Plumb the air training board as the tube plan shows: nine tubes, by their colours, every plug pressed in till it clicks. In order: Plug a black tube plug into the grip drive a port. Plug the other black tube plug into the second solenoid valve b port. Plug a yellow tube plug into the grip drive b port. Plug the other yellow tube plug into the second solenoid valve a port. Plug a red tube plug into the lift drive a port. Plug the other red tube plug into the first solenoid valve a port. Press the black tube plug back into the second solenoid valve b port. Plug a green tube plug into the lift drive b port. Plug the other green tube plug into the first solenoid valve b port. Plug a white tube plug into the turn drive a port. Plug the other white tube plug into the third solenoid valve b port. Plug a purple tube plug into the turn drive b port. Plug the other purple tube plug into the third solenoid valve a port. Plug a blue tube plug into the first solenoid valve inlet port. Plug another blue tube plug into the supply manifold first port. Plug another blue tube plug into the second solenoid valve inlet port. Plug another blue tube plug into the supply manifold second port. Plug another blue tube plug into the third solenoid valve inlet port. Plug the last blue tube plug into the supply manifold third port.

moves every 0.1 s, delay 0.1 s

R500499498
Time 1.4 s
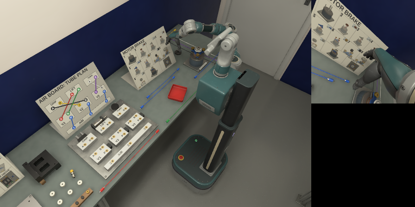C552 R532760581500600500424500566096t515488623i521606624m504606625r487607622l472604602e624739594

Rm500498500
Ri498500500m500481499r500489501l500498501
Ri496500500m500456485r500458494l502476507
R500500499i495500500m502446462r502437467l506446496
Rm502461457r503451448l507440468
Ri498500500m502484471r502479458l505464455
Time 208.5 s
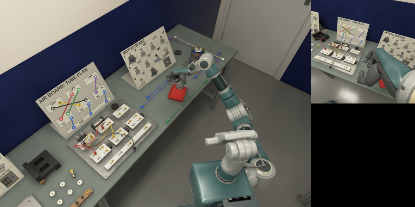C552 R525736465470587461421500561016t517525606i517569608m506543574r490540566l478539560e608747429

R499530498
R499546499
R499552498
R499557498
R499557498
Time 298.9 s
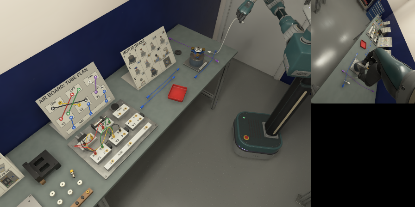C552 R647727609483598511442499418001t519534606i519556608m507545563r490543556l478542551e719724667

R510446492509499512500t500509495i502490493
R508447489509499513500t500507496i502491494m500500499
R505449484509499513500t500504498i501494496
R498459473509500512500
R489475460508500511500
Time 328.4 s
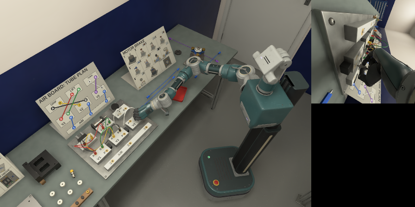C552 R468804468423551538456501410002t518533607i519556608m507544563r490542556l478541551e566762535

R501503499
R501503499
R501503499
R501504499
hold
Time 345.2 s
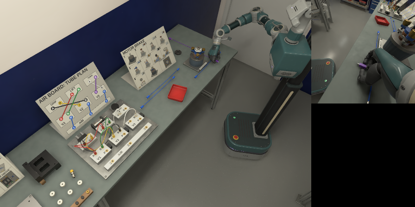C552 R625820609529593476435500424008t518530606i518562608m506543574r490541566l479539559e697750667

Rt500503500i500495500
Rt500503500i501495500
Rt500502499i500498499r500500499
Rt501508496i502493495m500500498r500500497l500500498
Rt502513493i503488492m500500497
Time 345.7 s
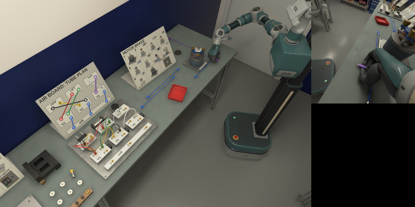C552 R624820609529593475435500424003t518532606i518557608m506543574r490541566l479539559e697750667

Rt502513493i503487492m500500497r500500497l500500497
Rt501512495i502488494m500500497r500500497
Rm500500497r500500497l501501498
R501499499t501513494i501487494m500500497r500500497l501501498
R501498498t502515492i496487492m500500497r500500497l500501498
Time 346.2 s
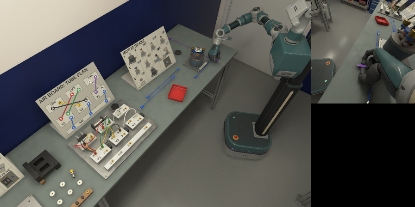C552 R625820609529593475435500424001t517534606i525556607m507543569r490541561l479540556e697750667

R501496498m500500497l500500498
R500493499t504513492i500488493m500500497r500501497l500500498
R500490499t503508495i499492496m500500497l500501498
R501488499t502506497i500494497m500501498l500501498
R501486499t501506497r500501499
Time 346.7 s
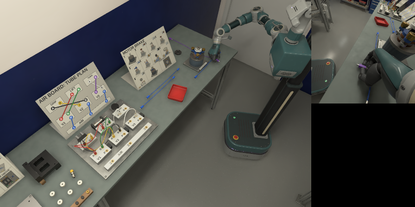C552 R624818609529593475435500424001t518534606i518556608m507543564r490541557l479541552e697749667

R501483499m500501499
R501476498i501494496m500501499r499501499
R502468497
R503457496500500501500
R504450496501500502500
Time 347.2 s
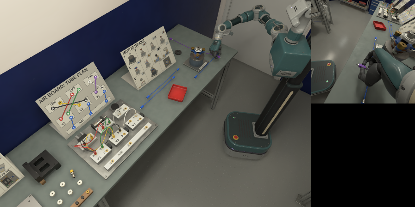C552 R625807609529593476435500424002t518534606i518557608m507545562r490542556l478542551e699746668

R505446496503499505500
R505445495504497507500r500501500
R506444494506496511500t501508496i502492495
R507444494508496514500t501510495i502490494
R508444494509496515500t501509495i502491495
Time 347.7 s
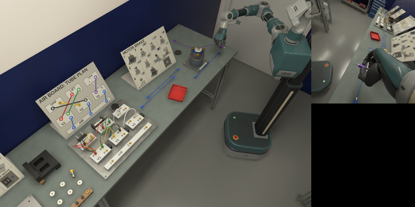C552 R627780607519597482438498422002t518534606i519557608m507545562r490543556l478542551e705740669

R508444493508495515500t500506497i501494497r500500499
R507445493508495515500t501507496i502492495
R507445494509495515500t501509495i502491494e499490499
R507445494509495515500t501510494i502489493e496490499
R507445493509495515500t500506497i500493496e492489499
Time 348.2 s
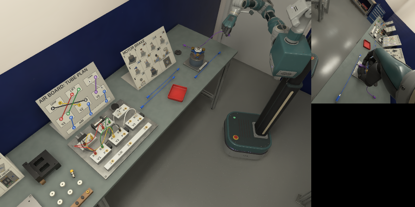C552 R629752605492600498445494416001t519534606i520557608m507545562r490543556l478541551e707735669

R507446492508495515500e486491499
R507446490508495516500t501508496i500491495e481489497
R505448484509495516500t501506497i501493496e474486496
R503451477509495515500i501494496e469481494
R499458468508496514500t500505497
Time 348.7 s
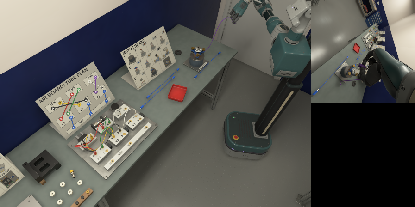C552 R631723602464592512455494411001t519534606i520557608m507545562r490543556l478541551e697729668

R495466459508496513500
R491476452506497511500
R489485448505497509500
R488493446504498507500t500506497i501493496
R488497446503498506500t500505498
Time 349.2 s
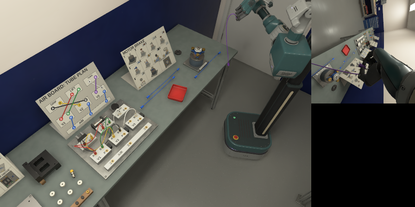C552 R626707581444581520462496408001t519534606i519557608m507545562r490543556l478541551e674715659

R487499446502498505500t500506497e466477469
R487500446502499505500t500508496i501491495
R487500446502499505500t501509495i502490494
R487501445502498505500t501511495i503489493
R486500446502498505500t501512494i503487492
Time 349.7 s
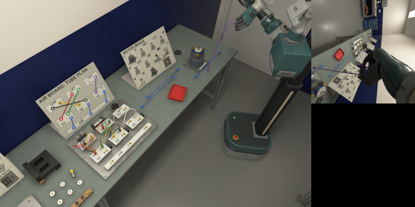C552 R619706554437574522464498407001t519534606i518557608m507545562r490543556l478541551e655702641

R487501446503498505500t501514492i500486490
R487500446503499505500e481483455
R487500446502499505500e484484455
R487500447502498505500i503486491
R488501450502498505500
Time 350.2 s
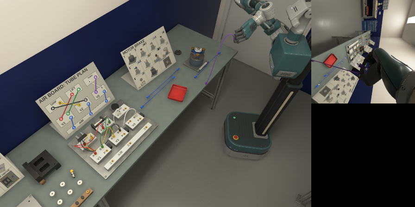C552 R611706526431568524466499406001t519534606i518556608m507545562r490543556l478541551e643693616

R490501459502498504500
R493500469501499503500
R496499483
Rt501510495i502490494
R501499500500500501500t500505497i501494496
